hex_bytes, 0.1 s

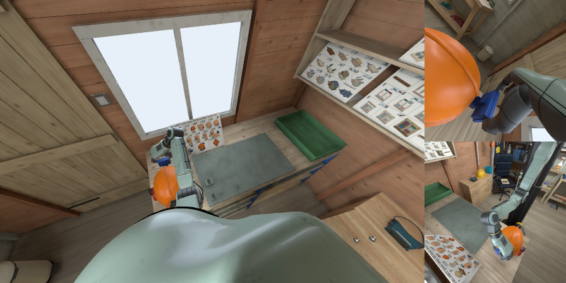R -322 792 483, -9 97 22, -93 0 -38, 50, tips 20 9 149, 19 103 150, 8 54 76, -14 52 68. Base. Head -36 52. Camera 1027, 0 78 62, 100 0 0

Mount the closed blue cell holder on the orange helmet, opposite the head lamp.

8087EE808800800800B17800800800800800800800800800800800800800800800800800
